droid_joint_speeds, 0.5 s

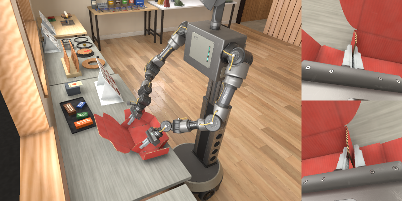R joints 35 18 -70 77 -11 -62 85, 584 -126 61, 57 -5 -82, -10 -100 0, 14. L joints 26 18 -71 73 26 -40 49, 601 129 63, 81 -7 -58, -9 -100 0, 2. Torso joints 924. Base. Camera 1020 1047 1125, -38 -73 -57, -90 45 3

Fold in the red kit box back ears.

[0.06, -0.37, 1.00, -0.59, -1.19, -0.15, 0.02, 0.87, 0.00, 0.00, 0.00, -0.01, 0.00, 0.00, 0.00, 1.00, 0.001, 0.000, 0.000, 0.000]
